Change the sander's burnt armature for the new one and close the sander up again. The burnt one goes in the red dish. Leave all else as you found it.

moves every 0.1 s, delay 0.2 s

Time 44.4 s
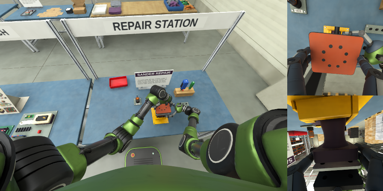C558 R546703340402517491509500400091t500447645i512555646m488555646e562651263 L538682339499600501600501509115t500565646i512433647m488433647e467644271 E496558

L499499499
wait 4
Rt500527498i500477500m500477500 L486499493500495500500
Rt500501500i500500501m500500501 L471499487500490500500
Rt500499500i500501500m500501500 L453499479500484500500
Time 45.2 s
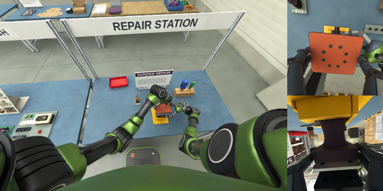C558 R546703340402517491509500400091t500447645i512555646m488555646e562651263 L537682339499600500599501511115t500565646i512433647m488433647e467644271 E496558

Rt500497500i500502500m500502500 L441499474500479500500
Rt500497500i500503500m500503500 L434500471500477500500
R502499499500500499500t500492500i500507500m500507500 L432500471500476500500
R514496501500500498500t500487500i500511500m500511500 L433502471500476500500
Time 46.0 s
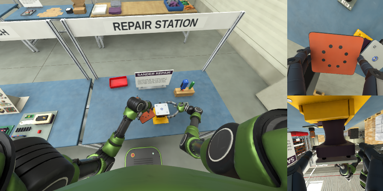C558 R552702341402520491509500400119t500432645i512567646m488567646e564651264 L500683323500600500584500555115t500565646i512433647m488433647e445653244 E496558

R543479511502499483500t500514500i500488500m500488500 L466557485500485501500
R534474515503499476500t500513500i500488500m500488500 L474568488500488501500
R525471518504499470500t500512500i500487500m500487500 L480572491500490501500
R519469520504499467500t500511500i500487500m500488500 L487568493501493500500
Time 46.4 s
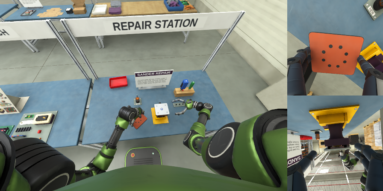C558 R568696344407535491509500400093t500445645i512556646m488556646e569649268 L485698317499600499570501571115t500565646i512433647m488433647e436652229 E496558

R516468521504499465500t500506500i500495500m500495500 L492560496501496500500
R516468522504499465500t500504500i500495500m500495500 L496545497
R515467522504499465500t500511499i500492500m500491500 L499530499
R515467522504499466500t500501500i500497500m500497500 L500519499
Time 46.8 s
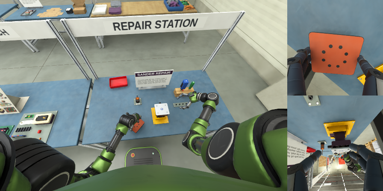C558 R577685352431572493511500401070t500457645i512544646m488544646e568649268 L481723316499600499564501577115t500565646i512433647m488433647e435651225 E496558

R514468522504499466500 L500513499t500460501i500533503m500533503
R514470523504499466500 Lt500487502i500511502m500511502
R513472524504499466500 L499503499t500501500i500499500m500499500
R514474528504500469500 Lt500502500i500498500m500498500
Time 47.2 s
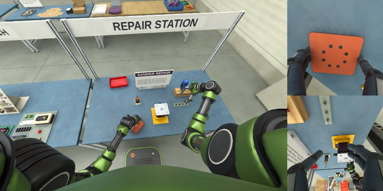C558 R583675360466594496512500401065t500458645i512540646m488540646e566649272 L481728315499600499564501577116t500566646i512433647m488433647e436652226 E496558

R514478533504500473500 Lt500503501i500497501m500497501
R515484543502501482500 Lt500503501i500498501
R515490552501501491500 L500498499t500506500i500498500m500498500
R516495559 L500489499t500506499i500498499m500498499
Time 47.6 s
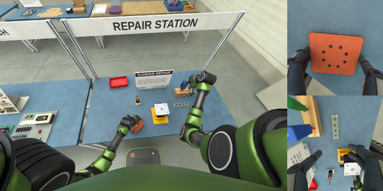C558 R589668370496600499512500401065t500458645i512540646m488541646e565647277 L481729316499600499564501577124t500570646i512429647m488429647e436652226 E496558

R515499559501502500500 L500478499t500505499
R513500552501502500500 L500463499500503500500t500501499
R510500542 L499452498500507500500t500499500i500499500
R505499525 L499442498500510500500m500499500
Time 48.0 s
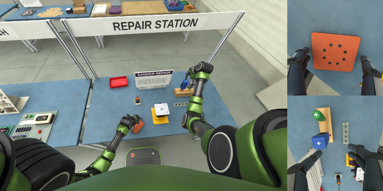C558 R595667391500600499510499400065t500458645i512540646m488541646e569637296 L481722315499600499564501576126t500576646i512427647m488427647e435651224 E496558

L499437499500511500500
L499435499500511500500
R499499499 L499436499500511500500
L499445499499510500500
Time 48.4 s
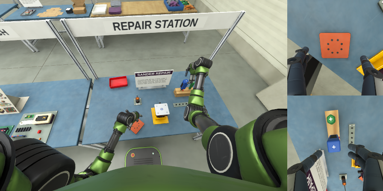C558 R596667398500600499509499400065t500458645i512540646m488541646e571633302 L481702315499600500573501568126t500575646i512426647m488426647e435651223 E496558

L499458500499508500500
L499475499
hold
hold
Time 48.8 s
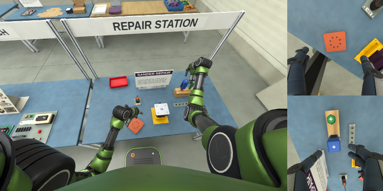C558 R596667398500600500509500400065t500458645i512540646m488541646e571633302 L481686315499600500580501560126t500575646i512426647m488426647e437652227 E496558

hold
hold
hold
hold
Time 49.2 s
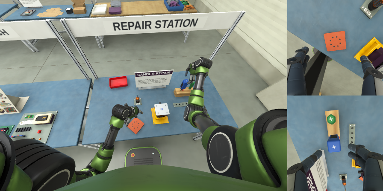C558 R596667398500600500509500400065t500458645i512540646m488541646e571633301 L481685315499600499580501560126t500575646i512426647m488426647e437652227 E496558

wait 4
R500499499
hold
hold
hold
R499510500t500503500i500498500m500497500 L506495500505504500500t500496500i500504500m500504500
R500522501t500510499i500493499m500493499 L513490500510508500500t500488500i500512500m500512500
